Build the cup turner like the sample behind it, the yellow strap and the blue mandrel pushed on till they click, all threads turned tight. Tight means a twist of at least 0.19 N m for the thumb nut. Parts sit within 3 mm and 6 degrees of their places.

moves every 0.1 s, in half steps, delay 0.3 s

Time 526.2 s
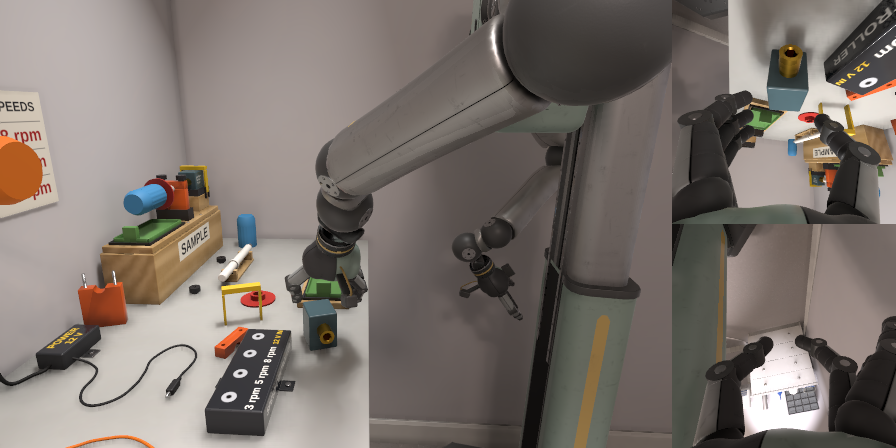C516 R623631499563578502513487598025t500478645i523602629m500521646r477601631e651530516 L494579415484582555404500472072t500546645i523456647m500456647r477456647e540486316

L493546516t500497500i500502500m500502500r500502500
L495542515t500501500i500501500m500501500r500501500
L498534513
L501520508
hold
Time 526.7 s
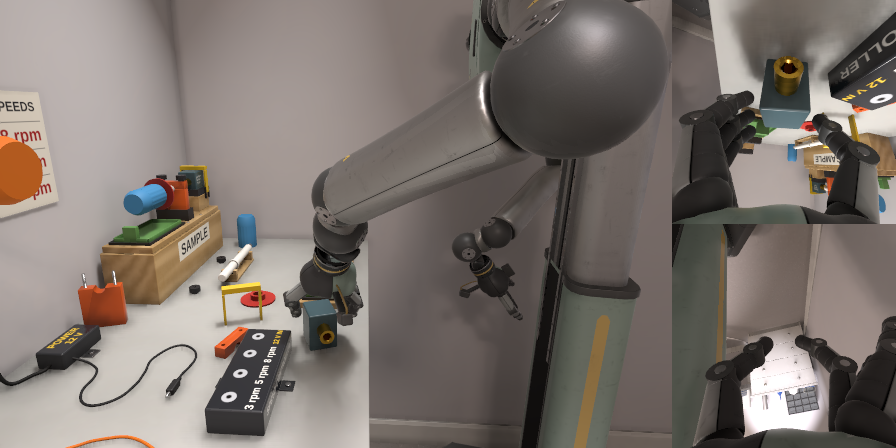C516 R623631499563578502513487598025t500478645i523602629m500521646r477601631e651530516 L493590419484582555404500472067t500543645i523459647m500459647r477459647e540497320

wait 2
Lt500497500i500503500m500503500r500503500
L500498502500502502500t500495500i500505500m500505500r500505500
Li500505500m500505500r500505500
L500500500500500500500t500495500i500505500m500505500r500505500
Lt500495500i500505500m500505500r500505500
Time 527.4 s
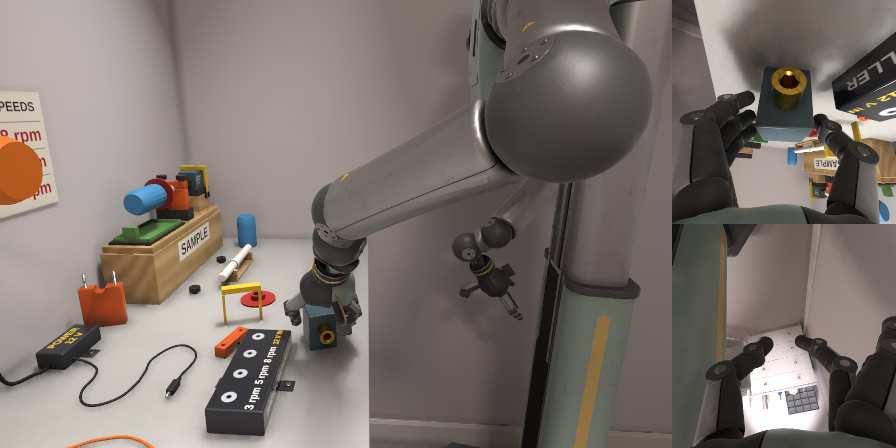C516 R623631499563578502513487598025t500478645i523602629m500521646r477601631e651530516 L493592419484582555404500472065t500542645i523460647m500460647r477460647e541500322

L500498502t500495500i500505500m500505500r500505500
Lt500495500i500505500m500505500r500505500
Lt500495500i500505500m500505500r500505500
Lt500499500i500501500m500501500r500501500
L502496502t500483496i500508498m500508498r500508498
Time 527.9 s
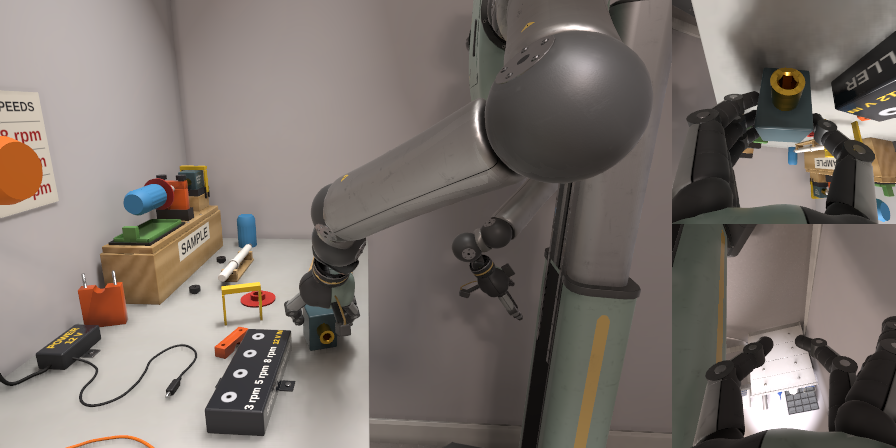C516 R623631499563578502513487598025t500478645i523602629m500521646r477601631e651530516 L493592419484582555404500473051t500536645i523467647m500467647r477467647e540500322

L502482502t500468488i500516496m500516496r500516496
L502462502t500457479i500523493m500523493r500523493
L500434502t500459480i500523493m500523493
L503412504t500459481i500525493m500525493r500525493
L504402522500502500500
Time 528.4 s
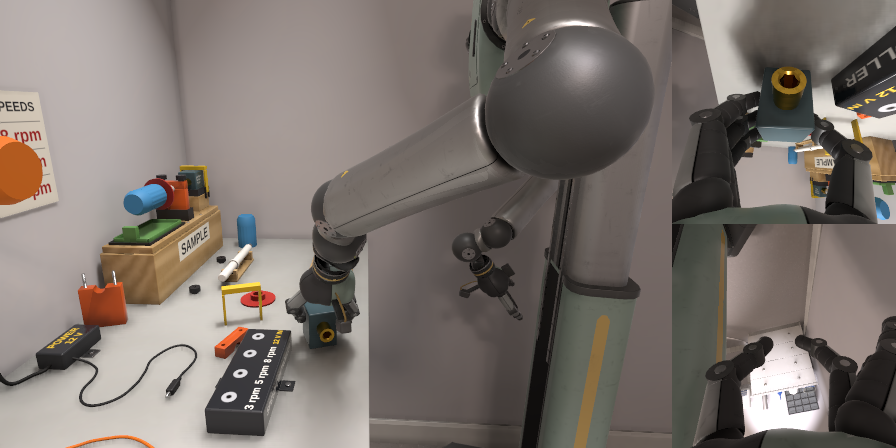C516 R623631499563578502513487598025t500478645i523602629m500521646r477601631e651530516 L493588419484582555404500472046t500532644i523469647m500469647r477469646e540497321

L506412544500504500500
L505444572500506500500
L505476597500508500500
L506492609500508500500e443588578
L504496609500508500500
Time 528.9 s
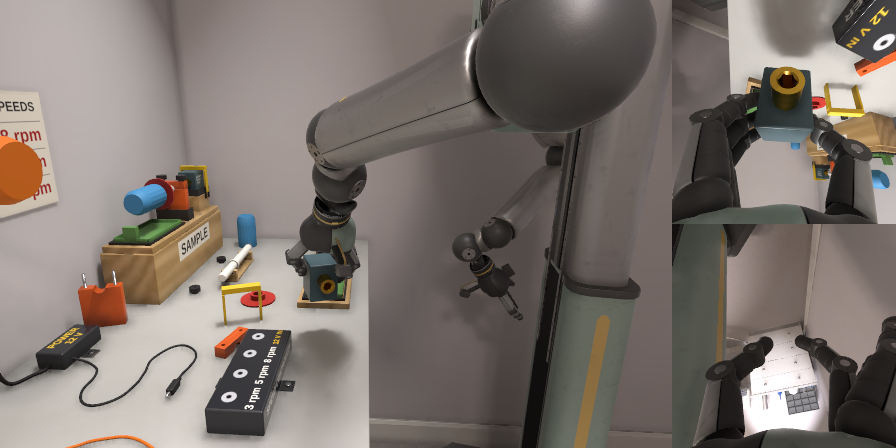C516 R623631499563578502513487598025t500478645i523602629m500521646r477601631e651530516 L493568428485582556403500475045t500532644i523468647m500469647r477469646e535494321

L505498607500510500500
L508498608500510500500
L508496608500508500500
L508496608500508500500
L507496606500508500500
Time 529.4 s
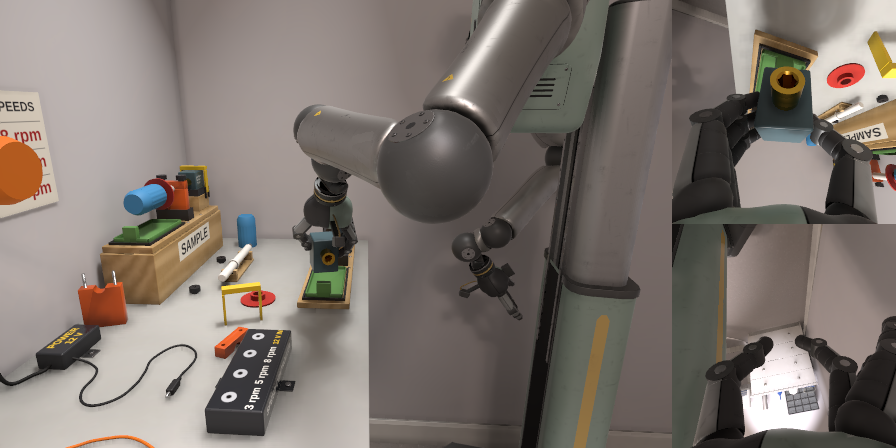C516 R623631499563578502513487598025t500478645i523602629m500521646r477601631e651530516 L494567457491582557401500483045t500532644i523468647m500469647r477469646e520515345

L507496606500508502500
L507496606500508502500
L507496606500508500500
L507496606500510500500
L507498604500510500500
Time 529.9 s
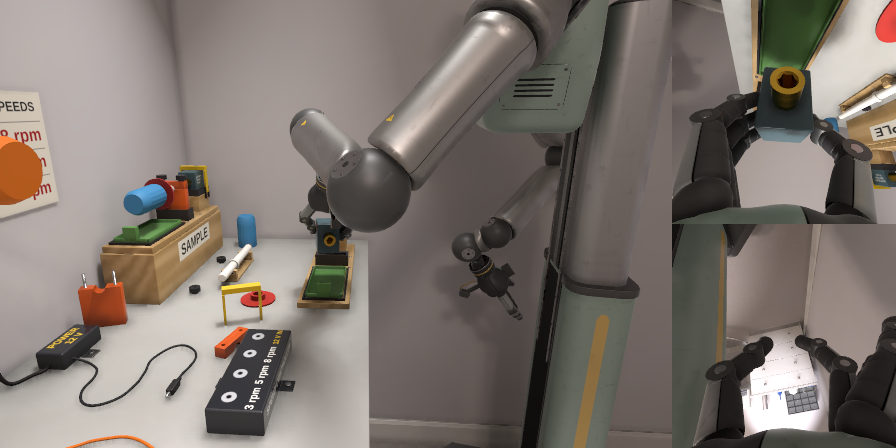C516 R623631500563578502513487598025t500478645i523602629m500521646r477601631e651530516 L496567486495582557400500491045t500532644i523468647m500469647r477469646e510523373

L507496604500508500500
L507496604500508500500
L507496604502508502500
L507496604502508502500
L508494600500508500500
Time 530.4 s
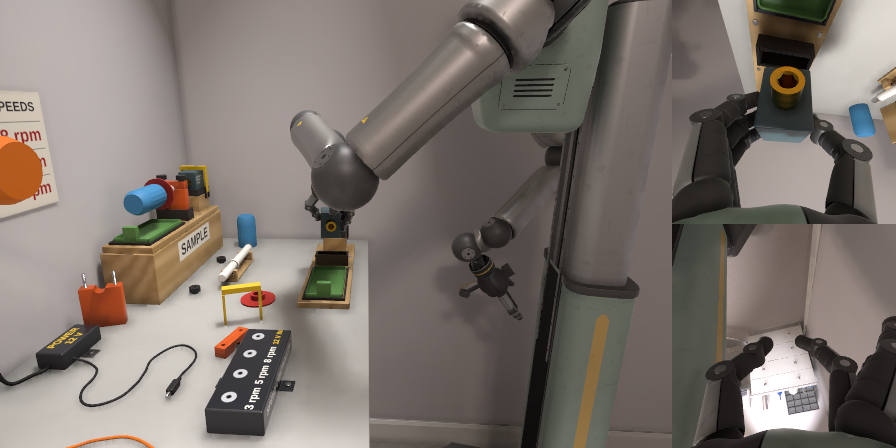C516 R623631500563578502513487598025t500478645i523602629m500521646r477601631e651530516 L497567515500582557400500500045t500532644i523469647m500469647r477469646e504522402

L506496590500508500500
L505504562
L504510532502502500500
L499504508
L500498498
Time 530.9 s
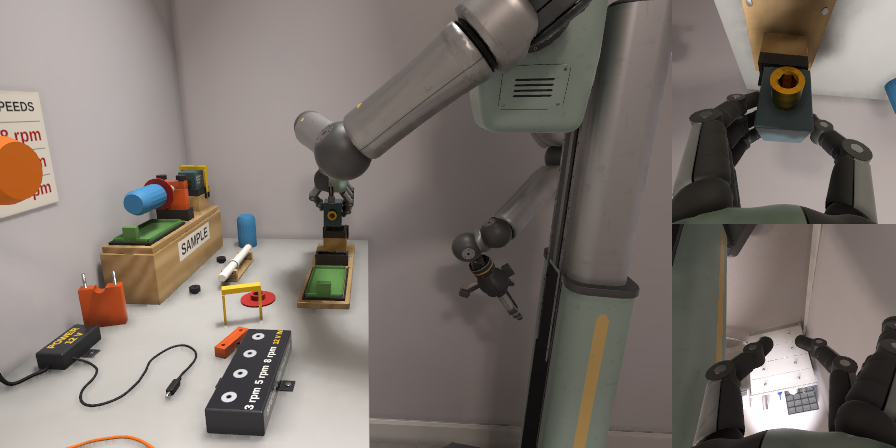C516 R623631500563578502513487598025t500478645i523602629m500521646r477601631e651530516 L499568541504582557400500507045t500532644i523468647m500469647r477469646e505515426

L502496498
hold
hold
hold
L503496493
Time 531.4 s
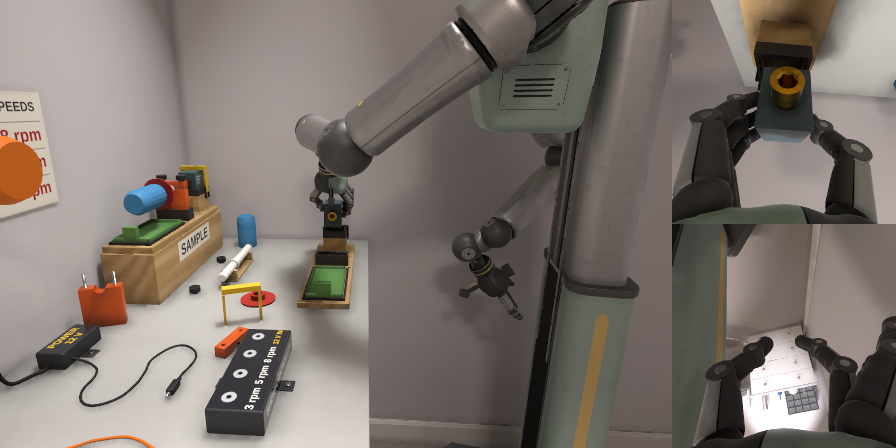C516 R623631500563578502513487598025t500478645i523602629m500521646r477601631e651530516 L499569542504582557400500507045t500532644i523469647m500469647r477469646e506515427

hold
L501496494
hold
hold
hold
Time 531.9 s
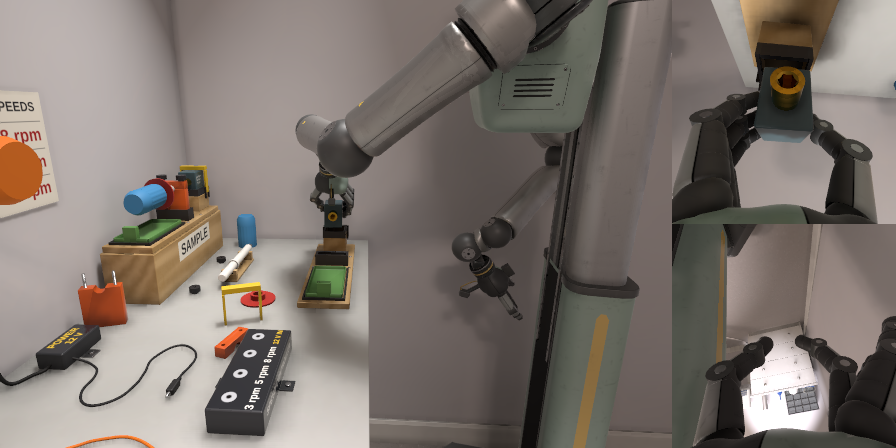C516 R623631500563578502513487598025t500478645i523602629m500521646r477601631e651530516 L499569542504582557400500507045t500532644i523469647m500469647r477469646e506516426

L506504501500502500500
L511514502498504498500
L508520501
L504520497
L501522496
L501522496
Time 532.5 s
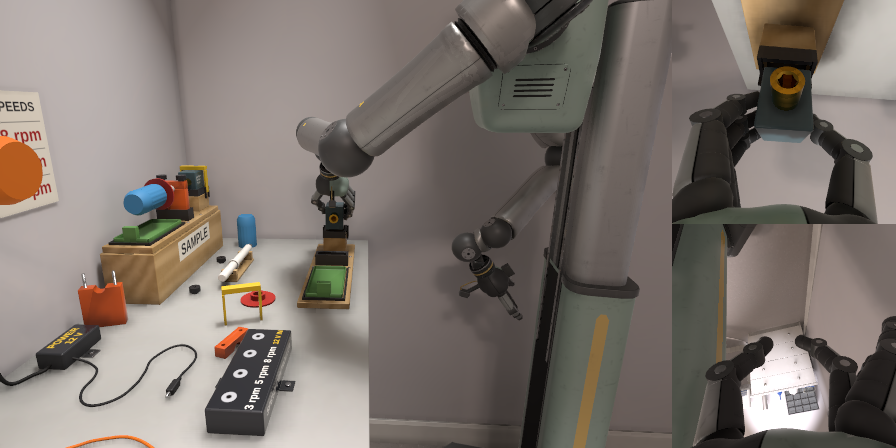C516 R623631500563578502513487598025t500478645i523602629m500521646r477601631e651530516 L500573543506583556400501509045t500532644i523469647m500469647r477469646e507516428

L502512498
L502502498
hold
hold
L502498498t500478494i500513497m500513497r500513497
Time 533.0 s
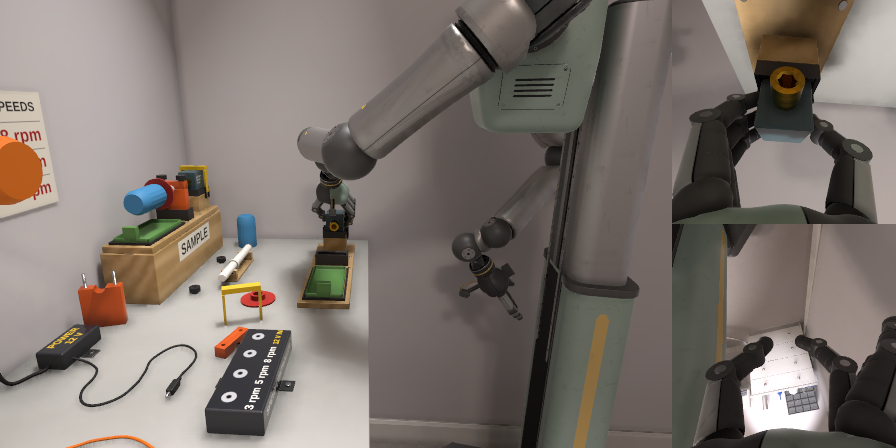C516 R623631500563578502513487598025t500478645i523602629m500521646r477601631e651530516 L500577543506582556400501509046t500532644i523468647m500469647r477469646e508517428

Lt500499500i500501500m500501500r500501500
Lt500501500i500499500m500499500r500499500
hold
Lt500500499i500499500m500499500r500499500
L502496498i500499500m500499500r500499500
L501484494t500504500i500495500m500495500r500495500
L500466488t500508500i500493500m500493500r500492500
L499446482t500508501r500494500
L498434480t500505501r500496500e488490490
L499438482
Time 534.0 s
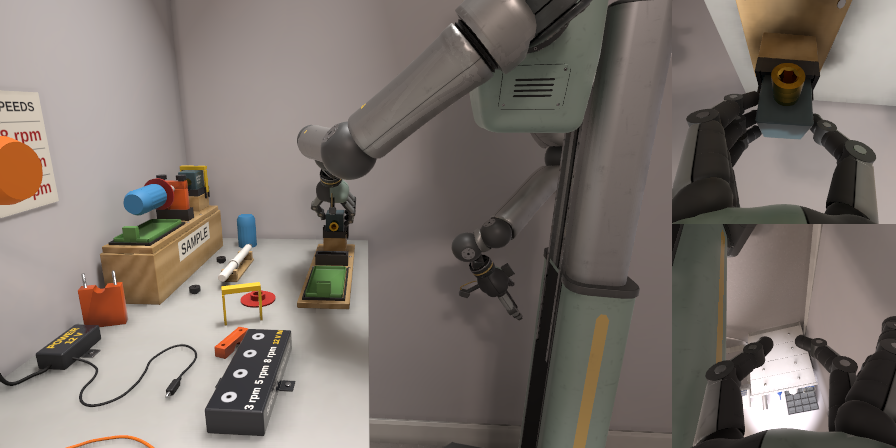C516 R623631500563578502513487598025t500478645i523602629m500521646r477601631e651530516 L500574542506583556400501509057t500537644i523463647m500463647r477463647e507516427

L501456486
L501476492
hold
hold
hold
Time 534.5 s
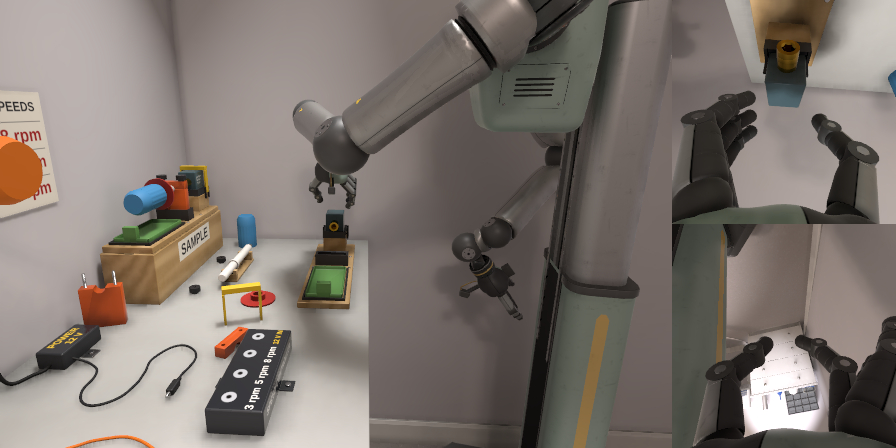C516 R623631500563578502513487598025t500478645i523602629m500521646r477601631e651530516 L500561538506582556400501509065t500542645i523460647m500460647r477460647e504514425

B500500499
B498502491
B496505476
B494509458
B492511445
B490513437
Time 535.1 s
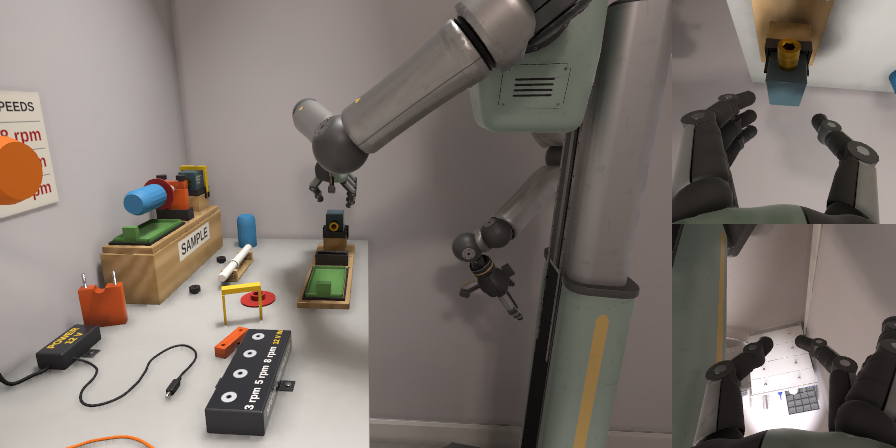C516 R624631499563577501515487598025t500478645i523602629m500521646r477601631e654530513 L501561540507583556401501510065t500543645i523460647m500460647r477460647e504514427

B489514435
B490514436
B491512444
B494509457
B496505472
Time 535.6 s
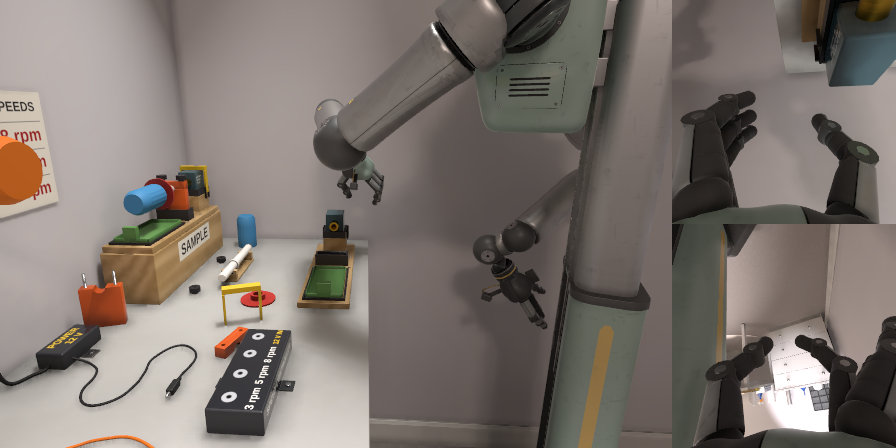C516 R637631484562578487536487592025t500478645i523602629m500521646r477601631e670530491 L527561551519583553405501532065t500543645i523460647m500460647r477460647e504514441

hold
hold
hold
hold
hold
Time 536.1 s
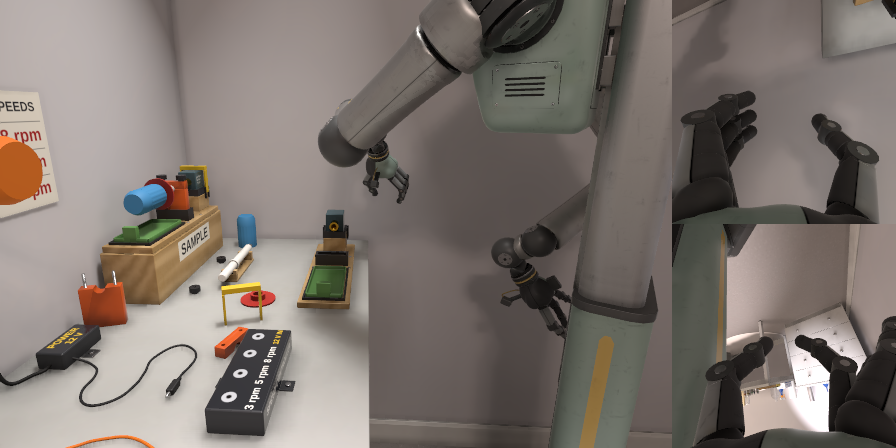C516 R642631476560578480546487588025t500478645i523602629m500521646r477601631e675530481 L540561554525583551409501542065t500542645i523460647m500460647r477460647e505514447

hold
hold
hold
L488498488499502503500t500498500i500502500m500502500r500502500
L475498477497504506500t500495500i500506500m500506500r500506500
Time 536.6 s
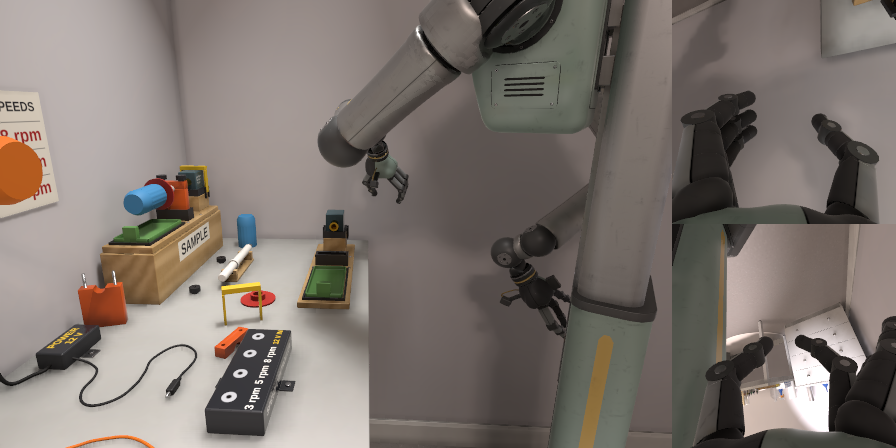C516 R642631476560578480546487588025t500478645i523602629m500521646r477601631e675530481 L540561555525583551409501542065t500543645i523460647m500460647r477460647e505514447

L453498460495506512500t500491500i500509500m500509500r500509500
L436496447496506516500t500490500i500505500m500505500r500505500
L422498439492508518500t500495500i500505500m500505500r500505500e449474465
L419498434491510519500t500495500i500505500m500504500r500505500e435450464
L417498433492510521500t500491498i500506499m500506499r500506499e427432459
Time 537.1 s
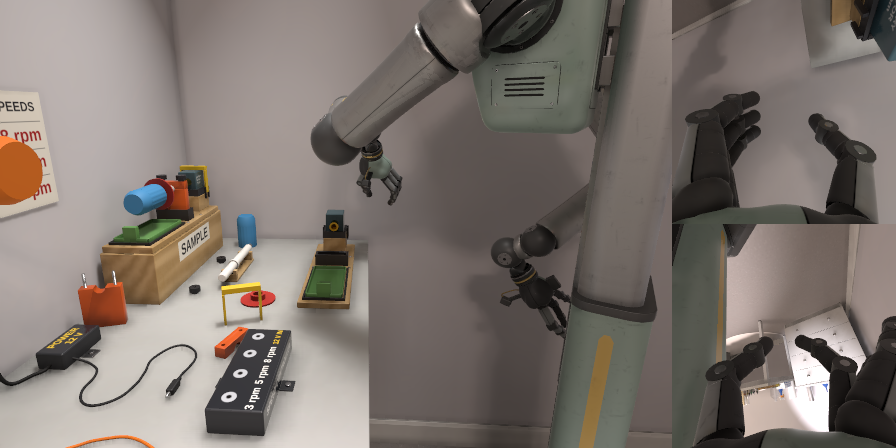C516 R642631476560578480546487588025t500478645i523602629m500521646r477601631e675530481 L530561547519586548411495545052t500536645i523466647m500467647r477466647e500512442

L418498432492510521500t500498500i500501500m500501500r500501500e434434455
L421498433491512519500t500495499i500503500m500503500r500503500e445436458
L419500434491512519500t500502500i500500501m500500501r500500501e455444459
L418498435491510519500i500501500e460442459
L419500434490510518500i500499500m500499500r500499500e467452459
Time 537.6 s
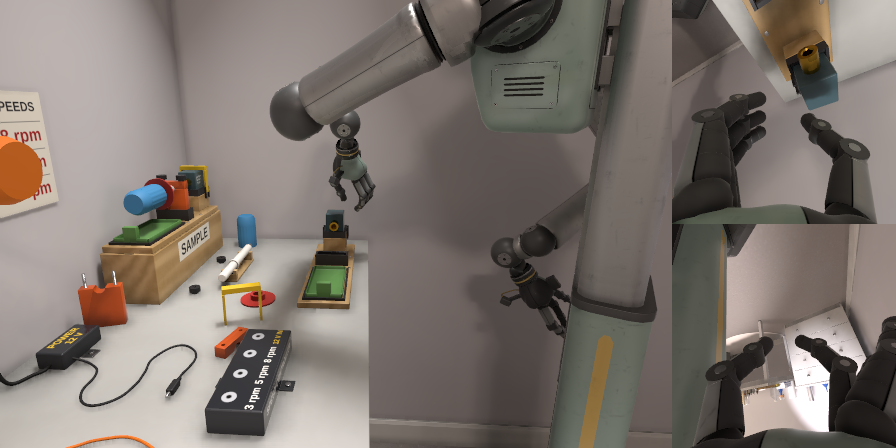C516 R642631476560577480546487588025t500478645i523602629m500521646r477601631e675530481 L508561529507592540418483555041t500529645i523471647m500471647r477471647e483497431

L418498435487512517500e473460462
L417500433487512517500e475454461
L418498435488510519500e478454462
L419498434488510519500
L420500435488510519500
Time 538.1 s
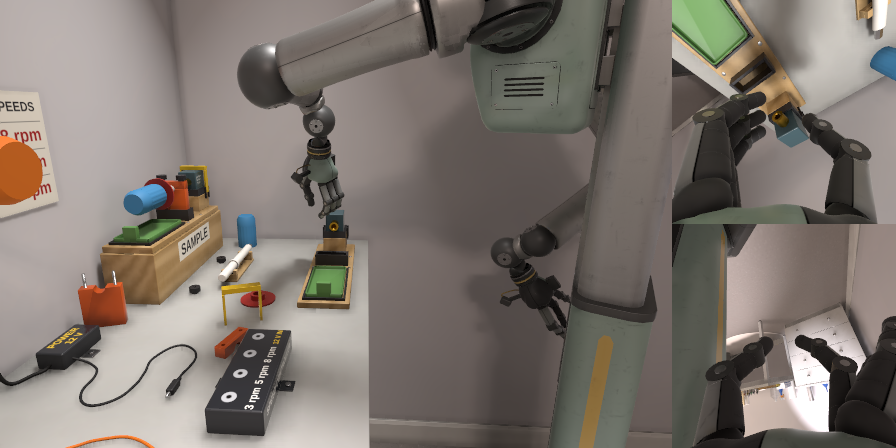C516 R642631476560578480546487588025t500478645i523602629m500521646r477601631e675530481 L485561512495595530428476565042t500531645i523471647m500471647r477471647e474484419

L419498436488512519500
L420498435487512517500
L418498435486510515500
L418500435486510515500
L418500435484512516500
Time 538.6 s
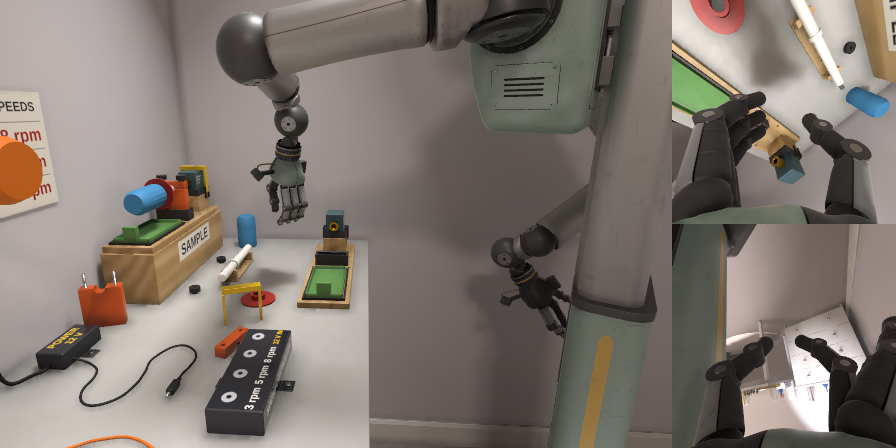C516 R642631476560578480546487588025t500478645i523602629m500521646r477601631e675530481 L462561494481596520440472575043t500531645i523471647m500471647r477471647e470477408

L419500436484512516500
L419498436484510516500
L418500435484510516500
L419498436486510515500e498482476
L420500435485510514500
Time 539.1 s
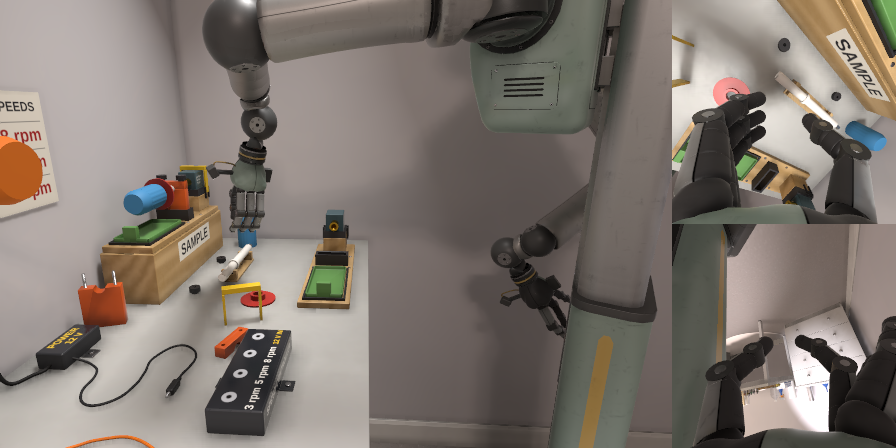C516 R642631476560578480546487588025t500478645i523602629m500521646r477601631e675530481 L436561475468594508453477585043t500531645i523471647m500471647r477471647e469473400

L418498435483510515500
L419500436483510515500
L419500436482510513500
L420500435482510513500
L419498436482510513500
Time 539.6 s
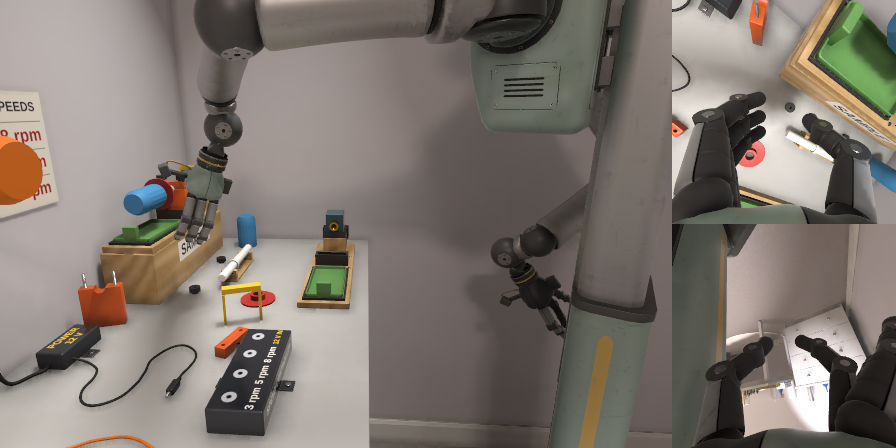C516 R642631476560578480546487588025t500478645i523602629m500521646r477601631e675530482 L413561457456590497464485592043t500531645i523471647m500471647r477471647e468470394

L420500438482510513500
L423508441482510513500
L443536454485506511500
L468560473492504507500
L488562488
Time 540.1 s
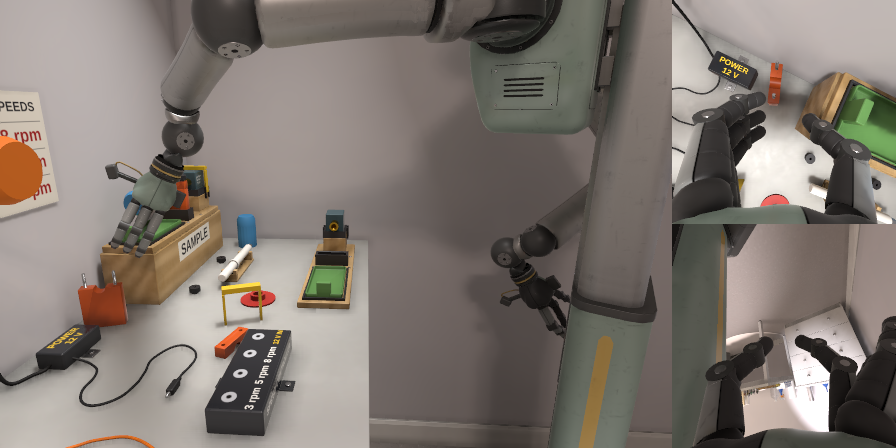C516 R642631476560578480546487588025t500478645i523602629m500521646r477601631e675530482 L393562441447584488473497596043t500531645i523471647m500471647r477471647e469470393

L499544498
L504522500
hold
hold
hold
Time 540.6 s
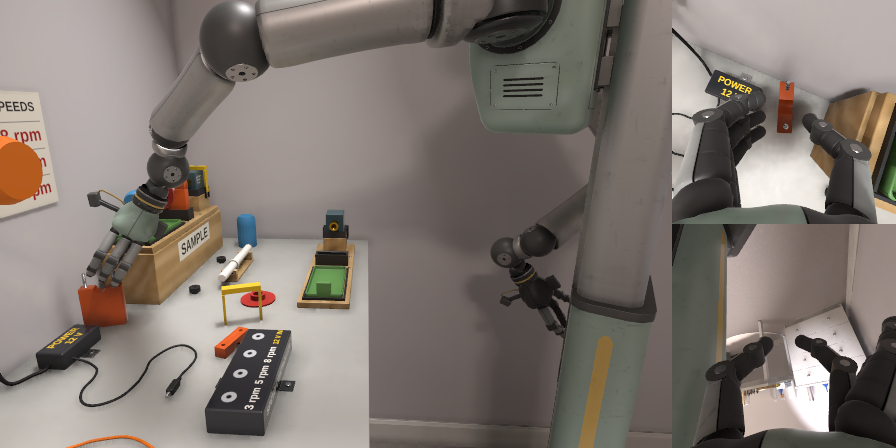C516 R642631476560578480546487588025t500478645i523602629m500521646r477601631e675530482 L388575437445582486475500597043t500531645i523471647m500471647r477471647e469478397

hold
hold
L504496502
L505496504
hold
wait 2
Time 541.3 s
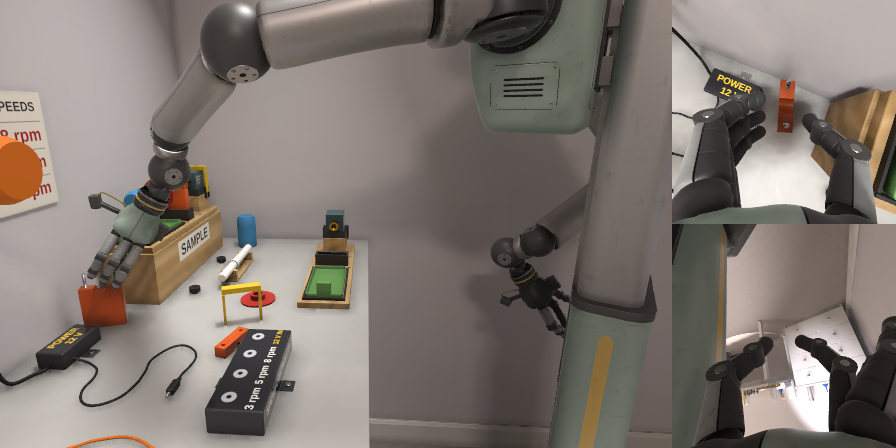C516 R642631476560578480546487588025t500478645i523602629m500521646r477601631e675530482 L388575437445582486475499597043t500531645i523471647m500471647r477471647e469478397

L498506501498500501500
L493514500
L491520501
L492522498
L493522500501500502500
L494522497
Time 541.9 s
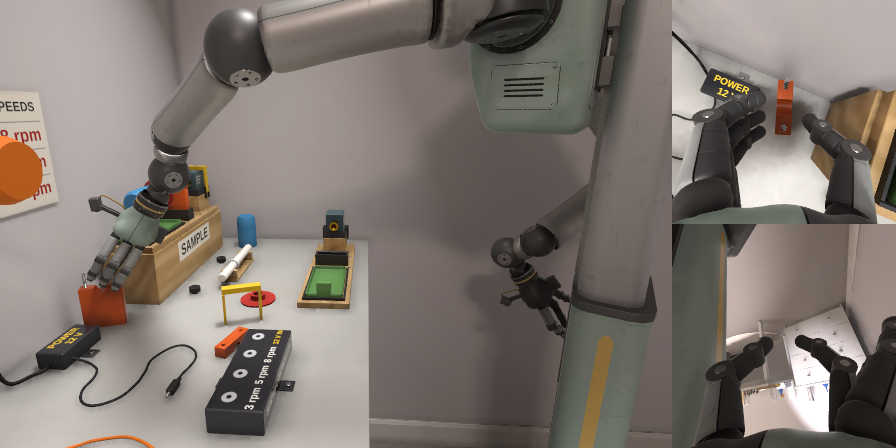C516 R642631476560578480546487588025t500478645i523602629m500521646r477601631e675530482 L387578437445582485475500597043t500531645i523471647m500471647r477471647e470480400

L494522497
L495522499
L496522498
L497518499
L499508498
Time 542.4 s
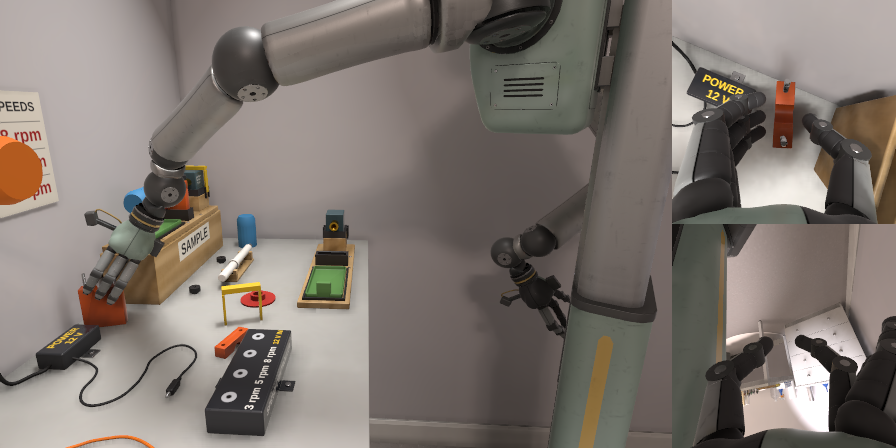C516 R642631476560578480546487588025t500478645i523602629m500521646r477601631e675530482 L384585437444582486475500597043t500531645i523471647m500471647r477471647e471485404

L502502499
hold
hold
Lt500497501i500504500m500504500r500504500
Lt500496501i500505500m500505500r500505500
Lt500496500i500505500m500505500r500505500
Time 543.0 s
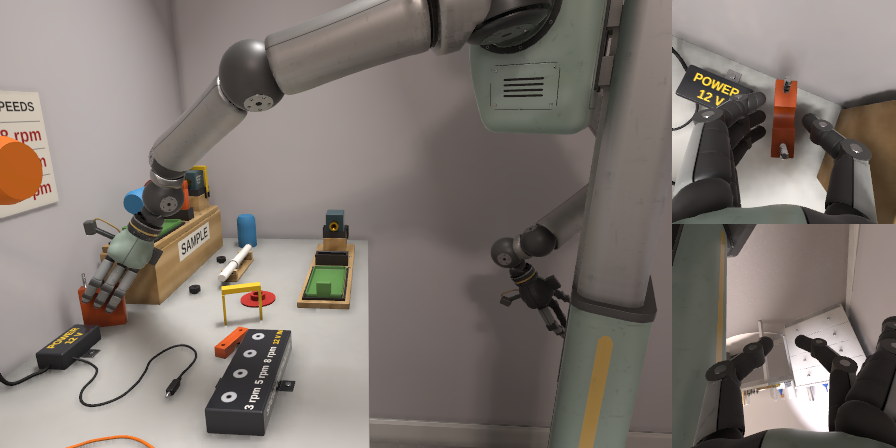C516 R642631476560578480546487588025t500478645i523602629m500521646r477601631e675530482 L383587437444582486475500597042t500531645i523471647m500471647r477471647e472487406

Lt500495500i500505500m500505500r500505500
Lt500494500i500505500m500505500r500505500
Li500505500m500505500r500505500
Lt500495500i500506500m500505500r500505500
Lt500494500i500505500m500505500r500505500
Li500506500m500505500r500505500
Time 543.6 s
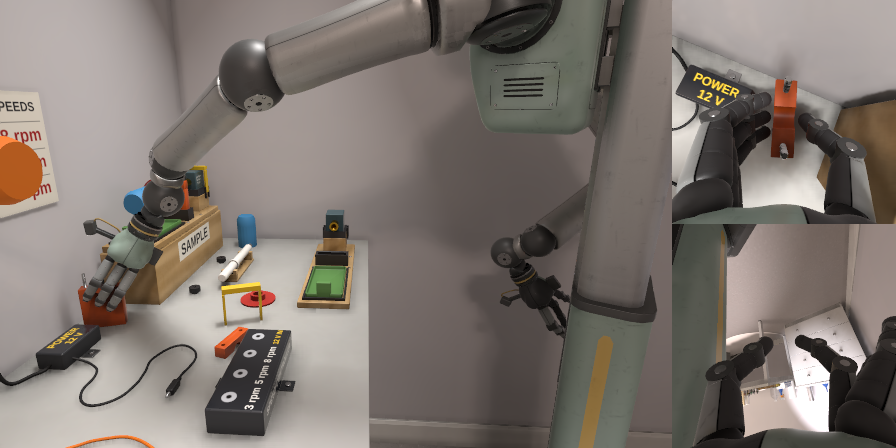C516 R642631476560578480546487588025t500478645i523602629m500521646r477601631e675530482 L383587437444582486475500597029t500524645i523478647m500478647r477478647e472487406

Lt500495500i500506500m500505500r500506500
Lt500498499i500501499m500501499r500501499
L502494499t500483493i500508497m500508497r500508497
L502482499t500468483i500516493m500516493r500516493
L502460499t500460474i500522490m500522490r500522490
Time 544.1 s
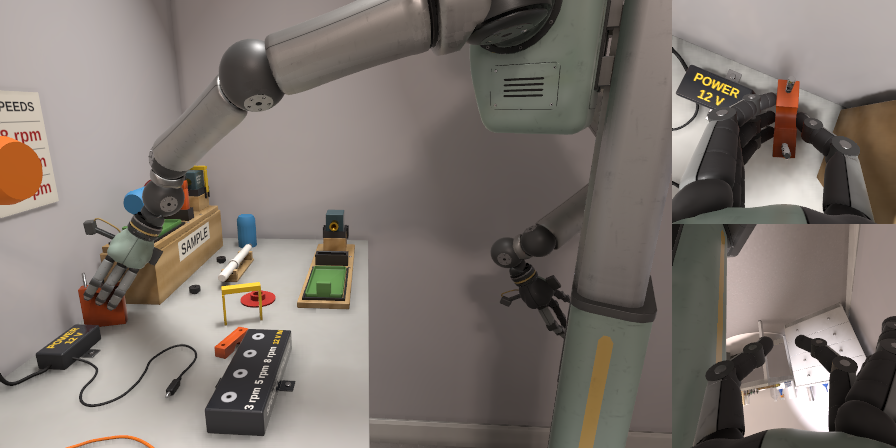C516 R642631476560578480546487588025t500478645i523602629m500521646r477601631e675530482 L383587437444582486475500597019t500520646i523484648m500484647r477484647e472487406

L503432501t500462476
L503408501i500524489m500523490r500523490
L508394502
L517396509
L541420527500504500500
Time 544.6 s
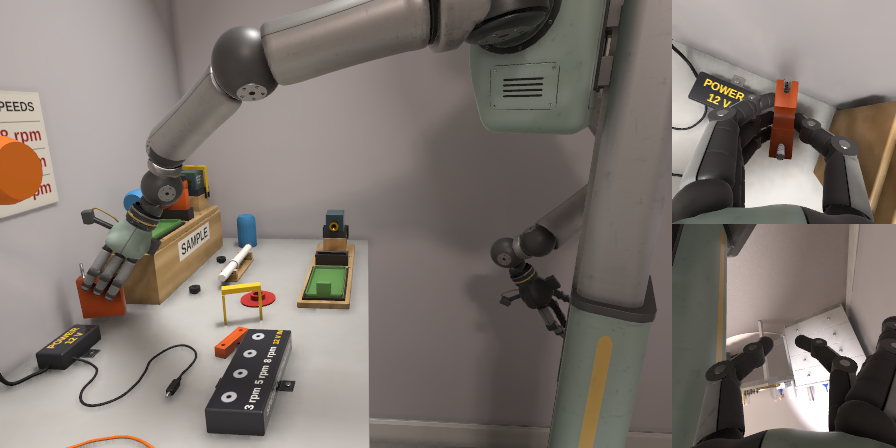C516 R642631476560577480546487588025t500478645i523602629m500521646r477601631e675530481 L383577437444582486475500597015t500517644i523484647m500484647r477484647e470479400

L570450545500506500500
L588476555498506501500
L593490559498506501500
L594498561499508498500
L593498559499508498500
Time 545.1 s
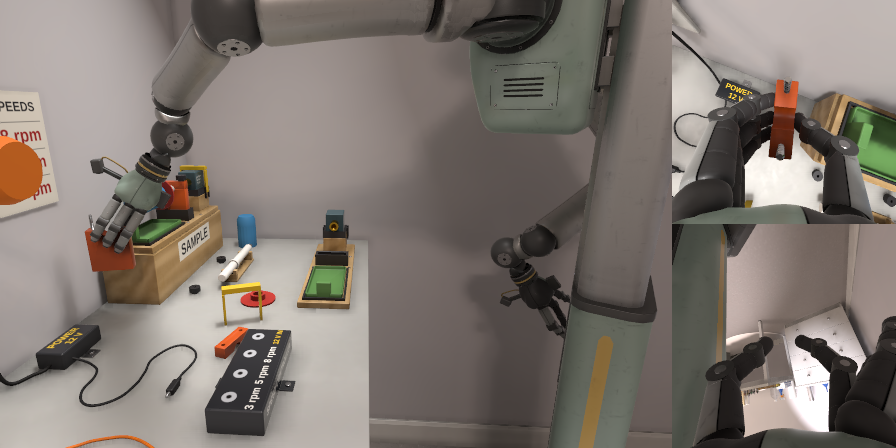C516 R642631476560577480546487588025t500478645i523602629m500521646r477601631e675530481 L396557445443581488478499598015t500517644i523484647m500484647r477484647e468468393

L593498559500506500500
L593498559500506500500
L595498560500508500500e503486556
L592498558500508500500e504460570
L593496559499508498500e509452583
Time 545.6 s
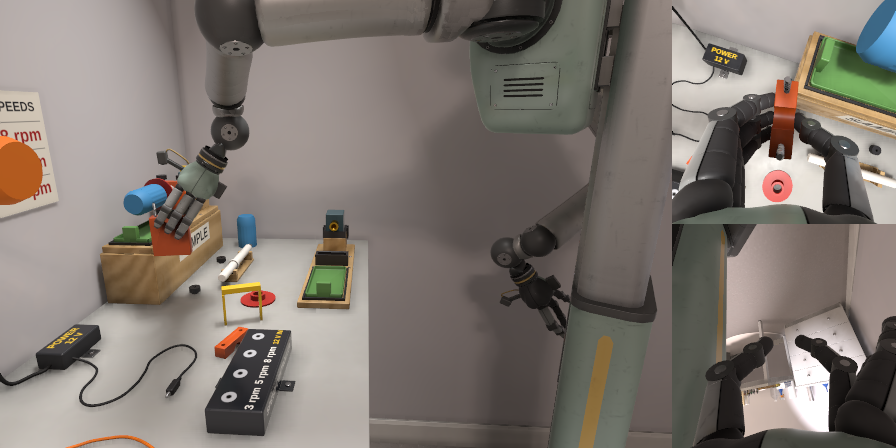C516 R642631476560578480546487588025t500478645i523602629m500521646r477601631e675530482 L418557460443581491484500599015t500517644i523484647m500484647r477484647e468469401

L592498558499506498500e517454592
L593498557500506500500e527448598
L592498555500506500500e535452600
L592496555499508498500e542460596
L592496558499508498500e545474589
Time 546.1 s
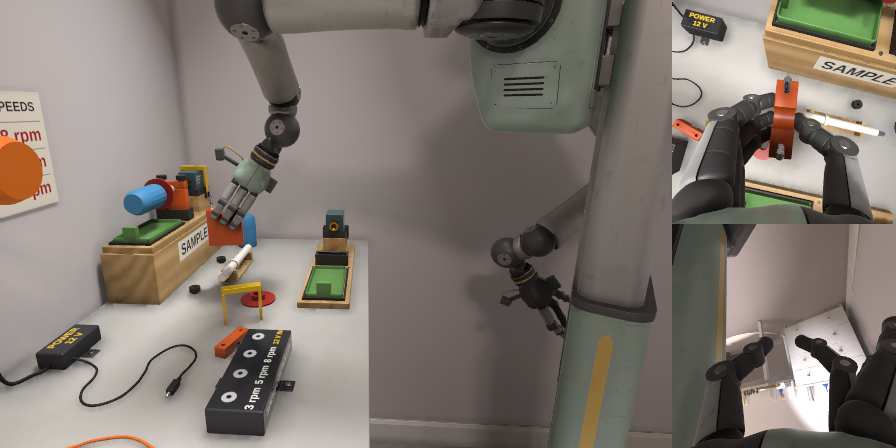C516 R642631476560577480546487588025t500478645i523602629m500521646r477601631e675530481 L443557476442581495491499600015t500517644i523484647m500484647r477484647e472457423

L591498556500506500500e551482586
L590498554500506500500e556486583
L591498556500508500500e565482583
L592498558499508498500e570486580
L589496557500508500500e562500566
